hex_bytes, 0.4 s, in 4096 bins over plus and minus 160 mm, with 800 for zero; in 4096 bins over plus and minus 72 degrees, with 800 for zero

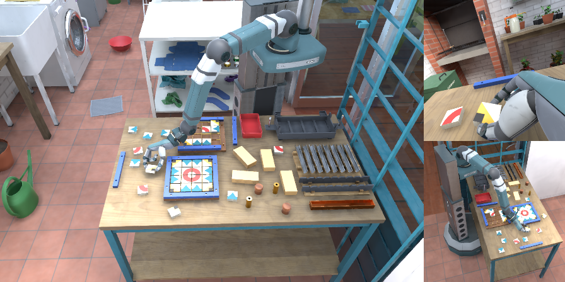R -262 1032 901, -22 54 -81, -97 -1 25, 23, tips 15 19 124, 15 70 125, 7 44 65. Base. Camera 1067, 0 70 72, 100 0 0

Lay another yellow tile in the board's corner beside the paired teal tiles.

7704BC46C8027B677FEC5800800800800800800800800800800800800
